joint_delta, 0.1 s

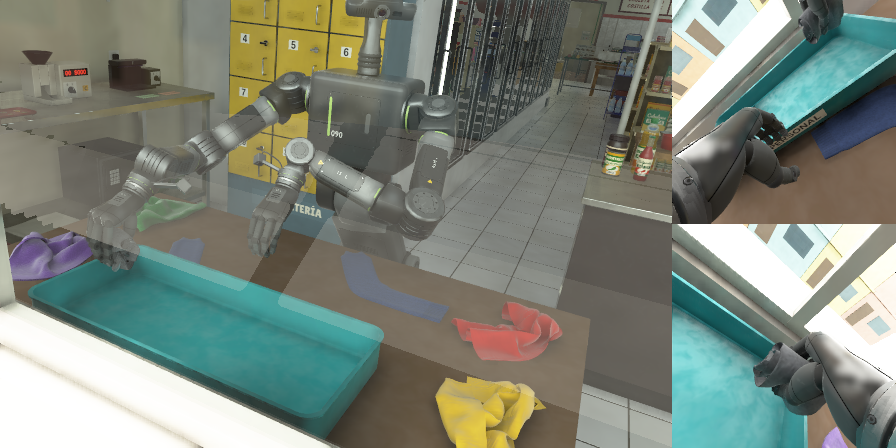R joints 59 23 -43 64 26 -55 28, 714 -216 939, 25 0 -97, 97 1 25, 13, tips 14 27 125, 21 55 126, 4 54 125, -13 48 122, -28 50 109. L joints 58 15 -68 107 23 -100 71, 464 -8 937, 3 0 -100, -100 0 -3, 50, tips 15 -14 124, 21 -79 125, 4 -79 125, -13 -80 122, -28 -82 109. Torso joints 327. Base. Camera 1406 612 1463, -84 -40 -38, -46 88 9

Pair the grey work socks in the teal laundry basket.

R507476497425503549477488t500504500i500498499m500499500r500499500l500500500 L500500500501500500500499t500500500m500500500r500500500l500500500 B500500500
